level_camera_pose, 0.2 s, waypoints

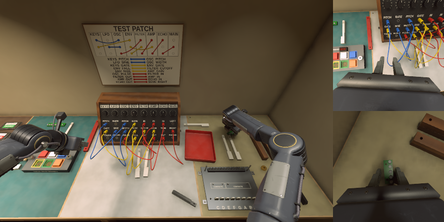R 418 731 616, 36 91 22, 51 0 -86, 42. L -360 530 378, 9 85 53, 99 0 -17, 24. Base. Head 0 42. Camera 747, 0 67 74, 100 0 0
R604683404536591522551500414042 L410632345509585553599500483024 B500500500 E500500

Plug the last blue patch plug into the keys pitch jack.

R604683404536591522552500415002 L410633345509585552599500484024 E499500
